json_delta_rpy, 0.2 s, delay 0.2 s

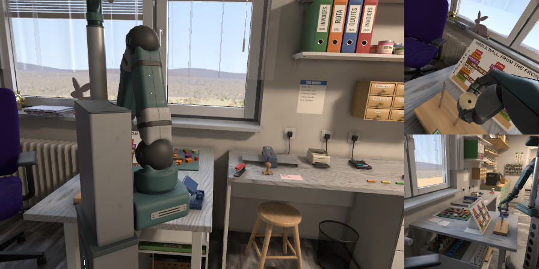R 17 429 947, -30 13 -95, 36 93 2, 37, tips 15 20 124, 24 71 125, 6 72 125. Base. Camera -241 -711 1341, 54 81 -23, 84 -55 4

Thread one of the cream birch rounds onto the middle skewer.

{"arm": {"position": {"x": 0.2, "y": -0.8, "z": -23.4}, "rotation": {"roll": 0.4, "pitch": 1.1, "yaw": -1.0}, "grip": 0.23}}
